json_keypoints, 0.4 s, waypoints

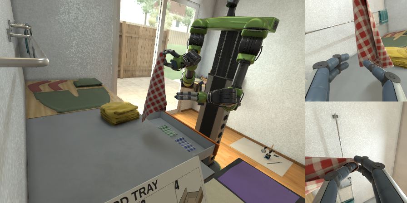R 680 81 1319, 94 0 34, -34 0 94, 0, tips 0 -4 146, 12 3 148, -12 2 147. L 641 198 1126, 82 -57 -7, -55 -73 -42, 32, tips 0 25 145, 12 -24 147, -12 -25 146. Base. Camera 1238 724 1382, -59 -72 -36, -80 59 12
{"right": {"points": [567.6, 80.4, 1277.4, 683.7, 80.7, 1309.3, 676.8, 80.7, 1328.1], "thumb": [0.0, -4.2, 145.7], "index": [11.5, 2.9, 147.9], "middle": [-11.5, 2.2, 146.7]}, "left": {"points": [542.9, 266.6, 1134.4, 626.5, 178.8, 1114.9, 655.1, 216.8, 1136.7], "thumb": [0.0, 25.0, 145.4], "index": [11.5, -24.2, 146.5], "middle": [-11.5, -24.5, 146.4]}, "base": [0.0, 0.0, 0.000]}

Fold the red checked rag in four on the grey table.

{"right": {"points": [572.4, 79.3, 1274.5, 688.8, 78.6, 1305.3, 682.0, 78.7, 1324.1], "thumb": [0.0, 28.3, 122.6], "index": [11.5, -24.7, 131.0], "middle": [-11.5, -23.1, 131.3]}, "left": {"points": [539.0, 265.5, 1131.2, 624.0, 179.3, 1111.0, 652.0, 217.5, 1132.4], "thumb": [0.0, 25.3, 145.4], "index": [11.5, -24.5, 146.4], "middle": [-11.5, -24.8, 146.2]}}
